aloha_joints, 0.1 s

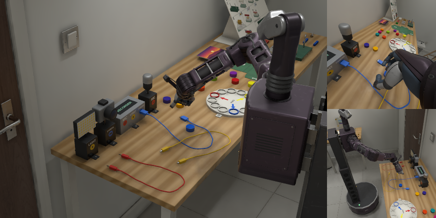R joints 94 71 -125 101 -138 72 -19, 472 -461 139, 46 -1 -89, -20 -98 -9, 16, tips 14 19 90, 14 59 92, 6 37 62, -8 33 55, -18 33 50. Torso joints 735. Base. Camera -46 1105 1128, 29 -80 -52, -94 -35 2
[1.632, 1.245, -2.174, 1.762, -2.410, 1.255, -0.328, 0.20, 0.014, 0.019, 0.090, 0.014, 0.059, 0.092, 0.006, 0.037, 0.062, -0.008, 0.033, 0.055, -0.018, 0.033, 0.050, 0.735, 0.000, 0.000, 0.000]

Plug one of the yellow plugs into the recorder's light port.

[1.624, 1.236, -2.175, 1.736, -2.402, 1.236, -0.336, 0.20, 0.014, 0.019, 0.090, 0.014, 0.059, 0.092, 0.005, 0.037, 0.063, -0.008, 0.034, 0.055, -0.018, 0.032, 0.050, 0.735, -0.030, 0.028, -0.028]
